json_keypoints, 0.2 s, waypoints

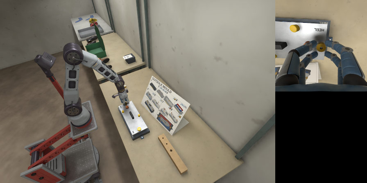R 686 -19 92, 2 -1 -100, -8 100 -1, 20, tips 19 -18 146, 18 18 147, -18 18 146, -18 -18 147. Base. Camera 539 -878 1035, 22 68 -69, 91 -41 -11
{"arm": {"points": [683.2, -18.2, 212.3, 687.5, -39.0, 92.5, 684.2, 1.1, 92.2], "thumb": [18.6, -18.2, 146.2], "index": [18.4, 18.1, 146.7], "middle": [-18.4, 18.1, 146.4], "ring": [-18.4, -17.6, 146.8]}, "base": [0.0, 0.0, 0.000]}

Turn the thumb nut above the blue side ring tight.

{"arm": {"points": [683.1, -19.6, 212.3, 697.1, -35.8, 92.5, 674.3, -2.7, 92.1], "thumb": [18.6, -18.5, 146.2], "index": [18.4, 18.5, 146.1], "middle": [-18.4, 18.6, 146.5], "ring": [-18.4, -17.5, 146.9]}, "base": [0.0, 0.1, 0.000]}
